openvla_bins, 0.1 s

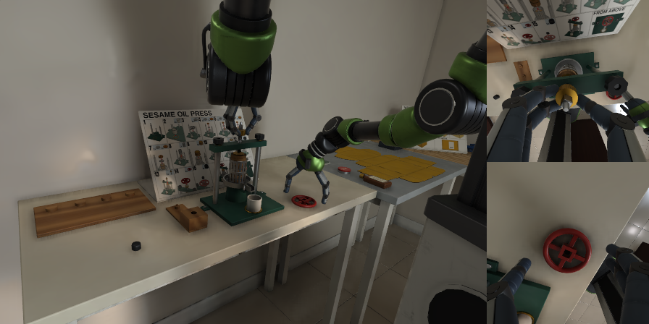R 209 107 958, -8 95 32, 90 20 -38, 113, tips 0 -66 146, 12 65 147, -12 65 147. L -5 -97 868, -9 95 31, 90 -5 43, 20, tips 0 19 144, 12 -21 147, -12 -15 146. Base. Camera 1242, 8 -95 -31

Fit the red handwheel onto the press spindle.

128 128 128 128 128 128 230 128 128 128 128 128 128 128 128 128 128 128 128 127 139 132 7 128 128 128 128 129 127 128 127 128 128 128 128
